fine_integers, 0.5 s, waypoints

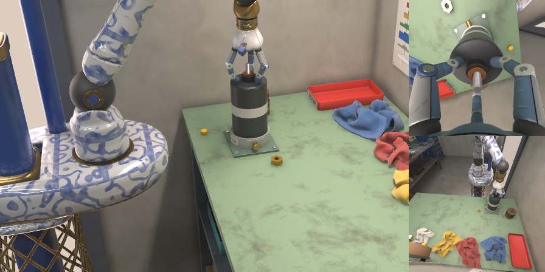R 501 186 225, 0 2 -100, -58 81 2, 54, tips 0 -35 146, 31 18 146, -30 17 147. Base. Camera 115 -1351 926, 14 86 -49, 98 -19 -7
50083,18592,22533,-9545,29835,361,5395,0,-3504,14642,3083,1761,14632,-2976,1722,14661,0,0,0

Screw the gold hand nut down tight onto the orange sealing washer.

51351,16406,26910,-9174,29940,360,5490,0,-3426,14653,2998,1774,14634,-2941,1723,14675,-2,9,0
